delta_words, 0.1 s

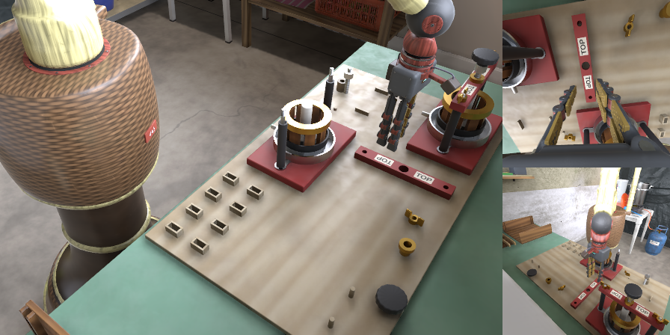R 316 662 807, -2 100 0, -68 -1 -74, 43. Camera 1530, 0 69 73, 100 0 0

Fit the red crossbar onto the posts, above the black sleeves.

R right 22 down 28 near 22 ccw 5 tipright 1
